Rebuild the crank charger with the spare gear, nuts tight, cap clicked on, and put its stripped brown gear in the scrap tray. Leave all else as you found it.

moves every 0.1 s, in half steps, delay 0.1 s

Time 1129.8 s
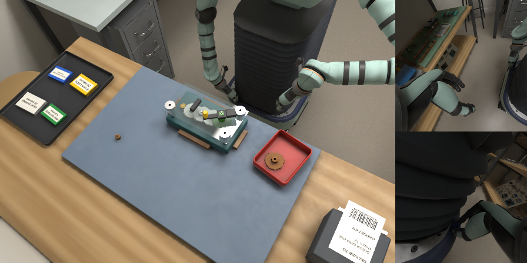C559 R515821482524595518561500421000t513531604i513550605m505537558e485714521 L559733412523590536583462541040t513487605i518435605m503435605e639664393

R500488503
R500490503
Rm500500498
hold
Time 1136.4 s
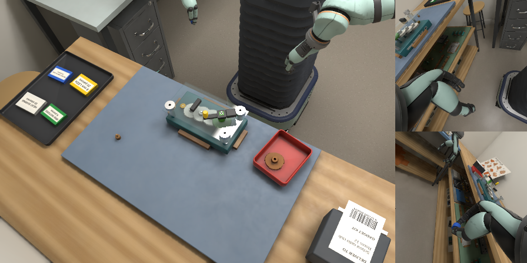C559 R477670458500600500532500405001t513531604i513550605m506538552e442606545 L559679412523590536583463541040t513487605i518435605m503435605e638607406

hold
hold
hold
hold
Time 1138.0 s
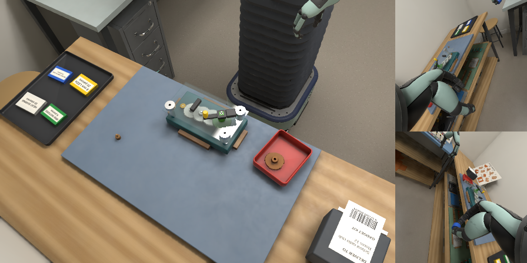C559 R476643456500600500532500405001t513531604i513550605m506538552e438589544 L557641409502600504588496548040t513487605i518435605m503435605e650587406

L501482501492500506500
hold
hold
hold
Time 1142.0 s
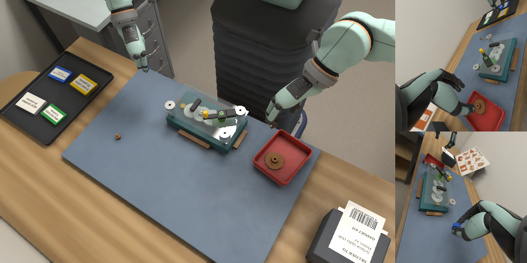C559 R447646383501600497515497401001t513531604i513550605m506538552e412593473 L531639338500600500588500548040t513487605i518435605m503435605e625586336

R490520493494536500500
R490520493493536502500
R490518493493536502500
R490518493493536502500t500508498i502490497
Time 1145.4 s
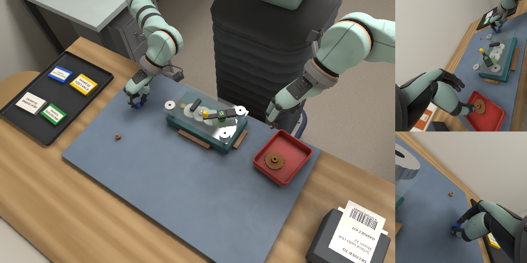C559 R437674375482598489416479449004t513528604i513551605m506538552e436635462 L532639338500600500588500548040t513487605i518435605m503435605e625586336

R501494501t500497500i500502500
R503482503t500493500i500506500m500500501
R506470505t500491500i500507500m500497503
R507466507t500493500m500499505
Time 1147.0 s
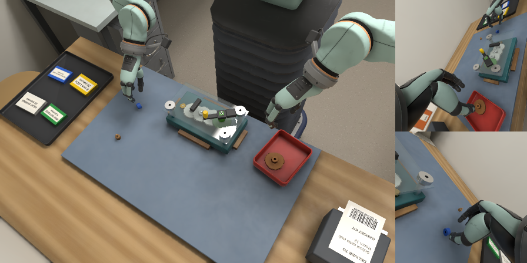C559 R439662376497600492470491405017t513519604i513560605m506537562e417611469 L531639338500600500588500548040t513487605i518435605m503435605e625586336

R499490501506466497500
R499490501504466498500
R499490501504464498500
R500490500507464498500
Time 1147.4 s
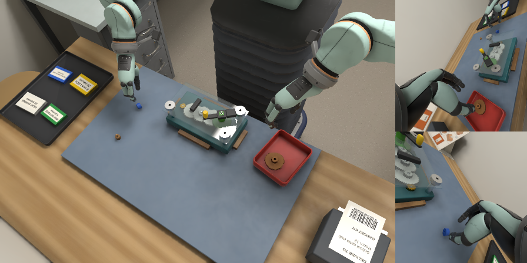C559 R439661376499600495496495400017t513519604i513560605m506537562e414602469 L531639338500600500588500548040t513487605i518435605m503435605e625586336

R500488500507464498500
R501488501506464500500
R501490501506468500500
R500494500503480500500
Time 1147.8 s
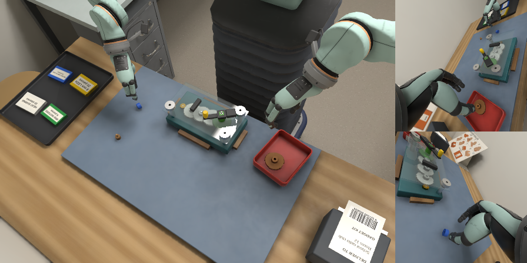C559 R439659376500600500519500402017t513519604i513560605m506537562e411595466 L531639338500600500588500548040t513487605i518435605m503435605e625586336

hold
R500496503
hold
R501498501501498499500t500498500i500502500
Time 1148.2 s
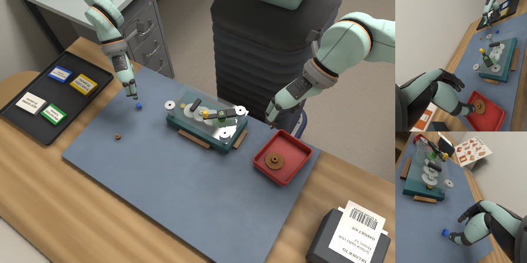C559 R438659376500600500522500403017t513519604i513560605m506537562e411594466 L531639338500600500588500548040t513487605i518435605m503435605e625586336

R494500497505494486500
R487504493509490473500
R484508491510488469500
R483510489509486467500
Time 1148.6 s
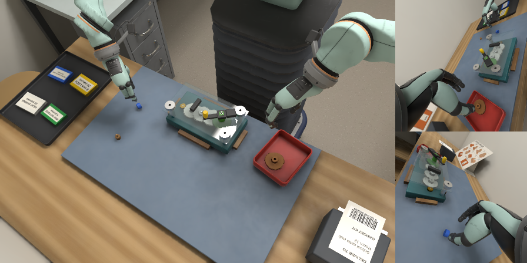C559 R436661375516598506529501404019t513517604i513562605m506537562e411594462 L531639338500600500588500548040t513487605i518435605m503435605e625586336

R484512491509486467500
R488514492512486467500
R488514492513488468500
R487514491513488468500
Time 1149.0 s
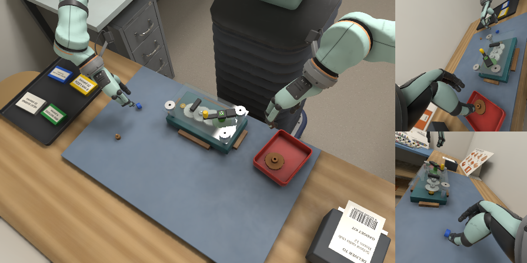C559 R434664373539590518539501408020t513517604i513562605m506537562e414602454 L531639338500600500588500548040t513487605i518435605m503435605e625586336

R488514489513486468500
R490516490515486470500e537538422
R491516492516488471500e551540411
R491516495516488474500e564530396
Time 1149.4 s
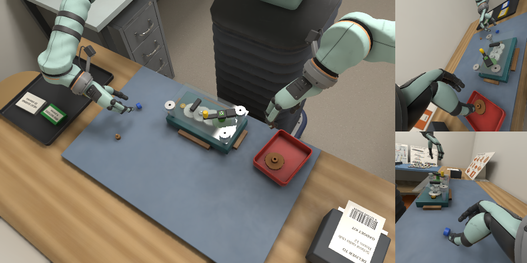C559 R431668371559573533550499413020t513517604i513562605m506537562e422610437 L531639338500600500588500548040t513487605i518435605m503435605e625586336

R499510501511492485500e546514425
Re517506473
hold
R502496504501500501500
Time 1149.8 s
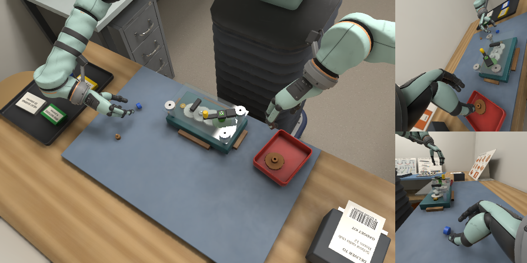C559 R431669371561570537552500415020t513517604i513562605m506537562e428612429 L532639338500600500588500548040t513487605i518435605m503435605e625586336

hold
hold
R503500503
R506504505
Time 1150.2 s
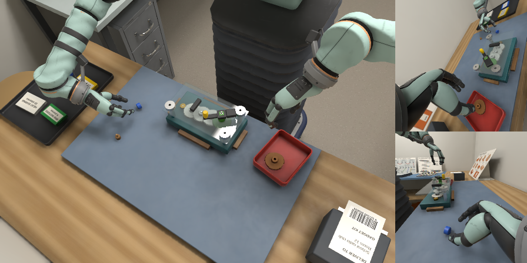C559 R432669371561570537552500415020t513517604i513562605m506537562e428612429 L531639338500600500588500548040t513487605i518435605m503435605e625586336

R509504508
R509504508
R509504508
R510504507
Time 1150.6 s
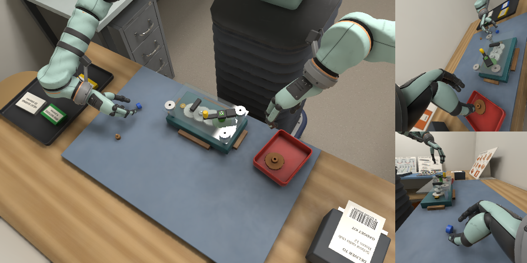C559 R433671372561570537552500415020t513517604i513562605m506537562e428614431 L531639338500600500588500548040t513487605i518435605m503435605e625586336

R509504505
R507504507
R509504508
R509504508
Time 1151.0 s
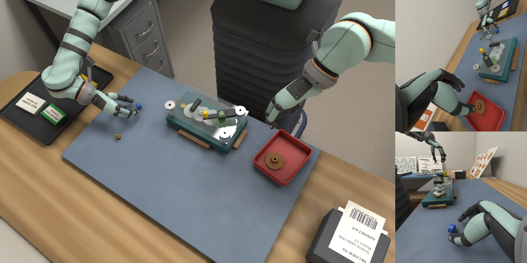C559 R435673373561570537552500415020t513517604i513562605m506537562e428615433 L531639338500600500588500548040t513487605i518435605m503435605e625586336

R507504507e506514503
R507504507
R507504507
R504502504
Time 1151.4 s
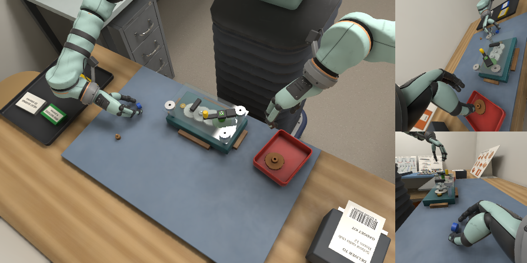C559 R436674374561570537552500415020t513517604i513562605m506537562e428617435 L531639338500600500588500548040t513487605i518435605m503435605e625586336

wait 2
Rt500503500i500498500
Rt500505500i500496500
Rt500505500e507508496
Rt500505500i500496500
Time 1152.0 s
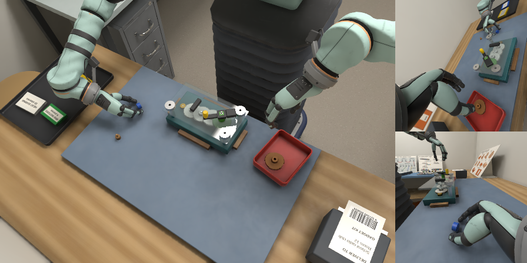C559 R436674374561570537552500415014t513521604i513559605m506537562e429618435 L531639338500600500588500548040t513487605i518435605m503435605e625586336

Rt500504500i500496500
Rt500504500i500496500
Rt500504500i500496500e508508494
Rt500504500i500496500
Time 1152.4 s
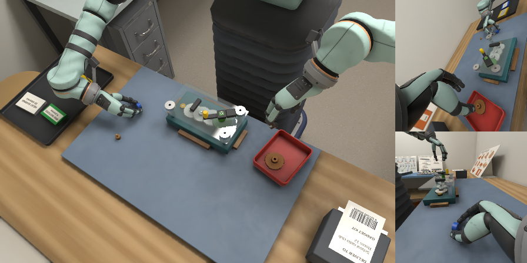C559 R436675374561570537552500415009t513525604i513555605m506537562e429619435 L531639338500600500588500548040t513487605i518435605m503435605e625586336

Rt500504500i500496500
Rt500502499i500497499
Rt501507498i501493498m500500499
Rt501511496i502489496m500500497
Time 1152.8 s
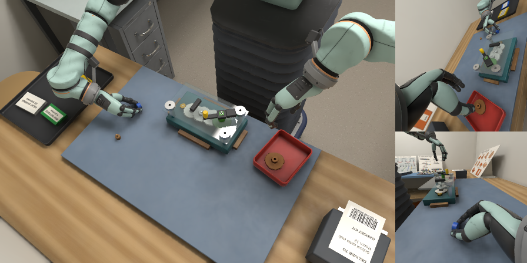C559 R436675374561570537552500415006t513526604i513553605m506537562e430619435 L531639338500600500588500548040t513487605i518435605m503435605e625586336

Rt501512496
Rt501512496i502489496m500500497
Rm500500497
hold
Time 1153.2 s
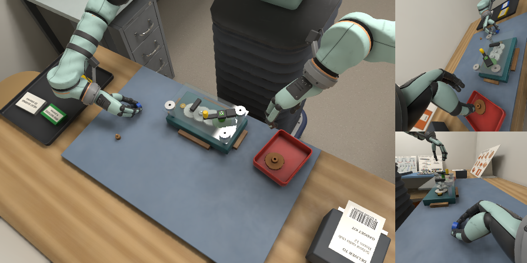C559 R436675374561570537552500415005t513527604i514553605m506537558e430619435 L531639338500600500588500548040t513487605i518435605m503435605e625586336

Ri501489497m500500497
hold
hold
R501486501t501511497i501488496m500500498
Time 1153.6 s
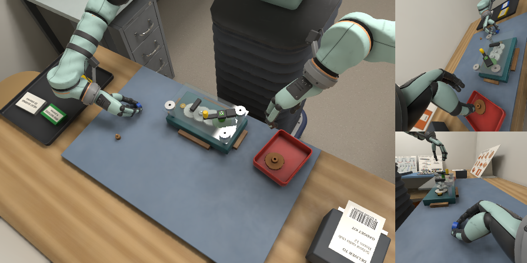C559 R436675374561570537552500415005t513528604i514553605m506537555e430619435 L531639338500600500588500548040t513487605i518435605m503435605e625586336

R501478501499500501500
R502482504493502510500
R504488504488506522500m500501498
R506490505483508527500
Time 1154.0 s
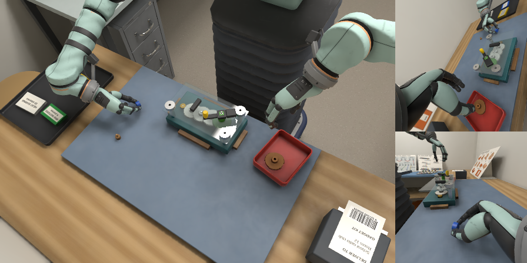C559 R436672374555577533550501414005t513527604i513553605m506537553e426620443 L531639338500600500588500548040t513487605i518435605m503435605e625586336

R506490505481506529500
R507492504483506530500
R507494504483508530500
R506496503483508530500
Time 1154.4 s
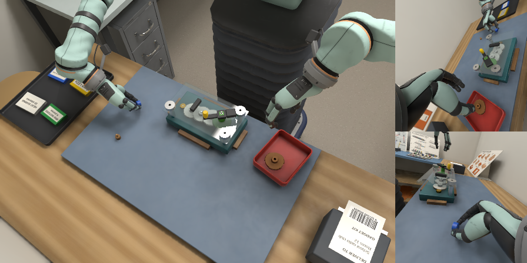C559 R437671374537591519545500411006t513527604i513553605m506538552e423620455 L531639338500600500588500548040t513487605i518435605m503435605e625586336

R506496503484508532500
R507496504484508532500
R509496505485506530500
R509496503487506532500e505510527
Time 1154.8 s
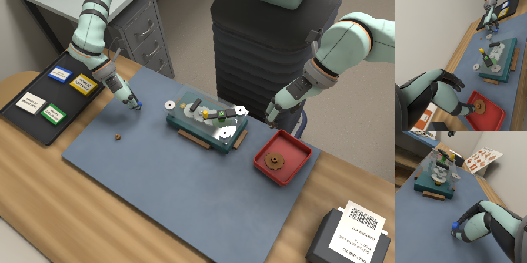C559 R437671374514599506540500408006t513527604i513553605m506538552e423620464 L531639338500600500588500548040t513487605i518435605m503435605e625586336

R509498503486506533500
R509498503486506533500
R509498503488508533500
R509498503488508533500
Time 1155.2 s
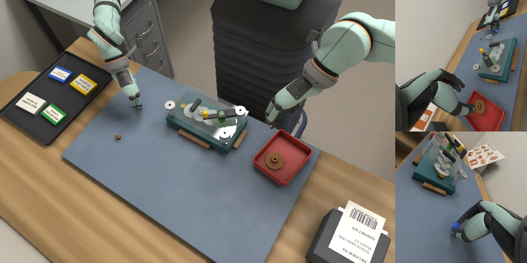C559 R438671374489599496535500406006t513527604i513553605m506538552e425624469 L531639338500600500588500548040t513487605i518435605m503435605e625586336

R509500503487506534500
R509500503487506534500
R507500501488508533500
R507500501488508536500
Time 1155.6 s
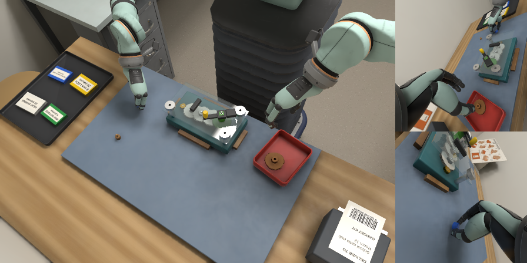C559 R439671374467594489530500405006t513527604i513553605m506538552e431630472 L531639338500600500588500548040t513487605i518435605m503435605e625586336

R507500501490506537500
R506502503491508536500
R506504503490508534500
R506504503492506529500
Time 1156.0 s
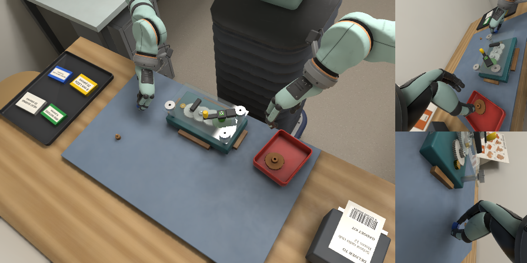C559 R440672373443581485525500403006t513527604i513553605m506538552e440638473 L531639338500600500588500548040t513487605i518435605m503435605e625586336

R503504503495504523500
hold
hold
hold
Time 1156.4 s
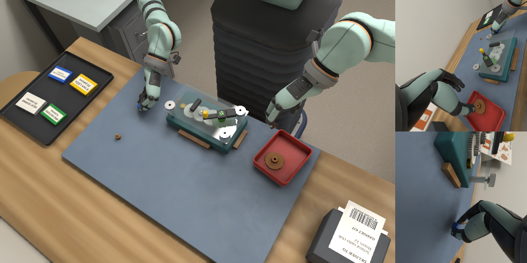C559 R440672373432572484523500403006t513527604i513553605m506538552e443640473 L531639338500600500588500548040t513487605i518435605m503435605e625586336

R501498501
hold
R500500503
R500502503
R500504503
R501506501t500511496
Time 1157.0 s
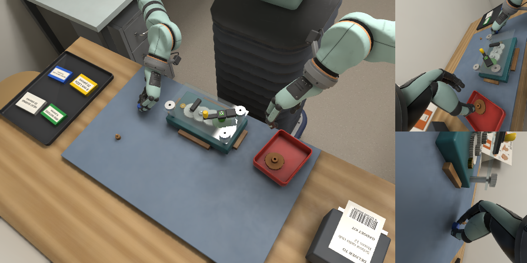C559 R440673374432572484523500403006t513527604i513553605m506538552e443641473 L532639338500600500588500548040t513487605i518435605m503435605e625586336

R500506500
R499504501
R500502503
hold
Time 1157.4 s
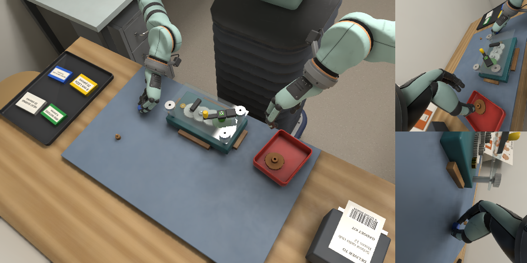C559 R440675373432572484523500403006t512527604i513553605m506538552e443641473 L531639338500600500588500548040t513487605i518435605m503435605e625586336

hold
Rt501508498i502491498
Rt500503499i500497499
Rt500499500i500501500
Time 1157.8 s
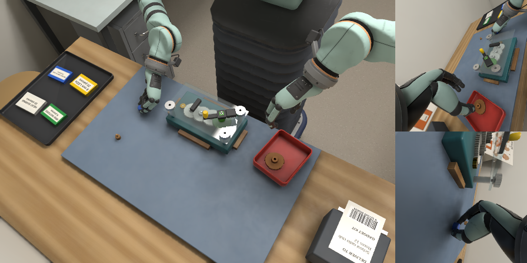C559 R440675373432572484523500403006t512527604i513553605m506538552e443641473 L532639338500600500588500548040t513487605i518435605m503435605e625586336

Rt500499500i500501500
Rt500498500i500502500
R501496501t500498500i500502500
R510488504t500494500i500506500m500500502
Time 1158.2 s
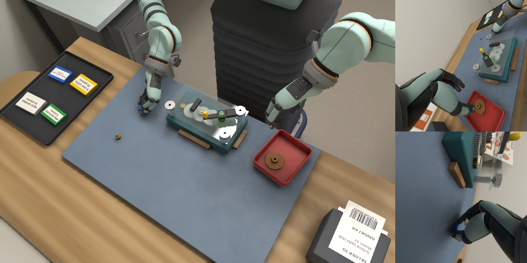C559 R440675373432572484523500403009t512525604i513555605m506538552e443641473 L531639338500600500588500548040t513487605i518435605m503435605e625586336

R520476505t501492500i500507500m500499505
R524470506m500500506
R523468508t501495500
R514470505503502491500m499500505
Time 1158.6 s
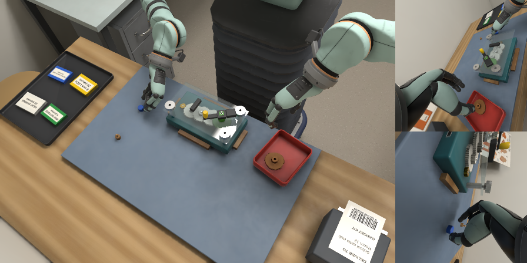C559 R445669374432572484523500403020t513517604i513562605m506538558e445642473 L532639338500600500588500548040t513487605i518435605m503435605e625586336

R506474503505504480500i500501500
R499478501506504470500m500499504
R496480502507504466500m500500501
R496478502507504466500m500500501
